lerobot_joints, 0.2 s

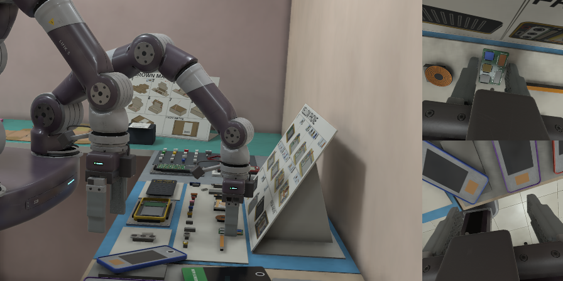R joints 7 5 12 123 0 40 -7, 354 -225 123, 0 0 -100, 0 -100 0, 94. L joints -11 46 11 77 0 46 18, 536 98 12, 0 0 -100, 11 -99 0, 41. Torso joints 666. Base. Camera 694 -1142 455, -17 97 -19, 98 18 5
{"right_j1.pos": 6.9, "right_j2.pos": 5.3, "right_j3.pos": 12.3, "right_j4.pos": 122.9, "right_j5.pos": 0.0, "right_j6.pos": 39.5, "right_j7.pos": -6.9, "right_grip.pos": 100, "left_j1.pos": -10.9, "left_j2.pos": 46.1, "left_j3.pos": 11.2, "left_j4.pos": 77.2, "left_j5.pos": -0.2, "left_j6.pos": 45.6, "left_j7.pos": 17.5, "left_grip.pos": 44, "t1.pos": 665.5, "forward.pos": 0.0, "left.pos": 0.0, "turn_left.pos": 0.0}

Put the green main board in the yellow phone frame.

{"right_j1.pos": 6.9, "right_j2.pos": 5.4, "right_j3.pos": 12.3, "right_j4.pos": 122.9, "right_j5.pos": 0.0, "right_j6.pos": 39.5, "right_j7.pos": -7.0, "right_grip.pos": 100, "left_j1.pos": -11.0, "left_j2.pos": 46.3, "left_j3.pos": 11.2, "left_j4.pos": 77.1, "left_j5.pos": -0.2, "left_j6.pos": 45.7, "left_j7.pos": 17.6, "left_grip.pos": 33, "t1.pos": 665.5, "forward.pos": 0.0, "left.pos": -0.1, "turn_left.pos": 0.0}
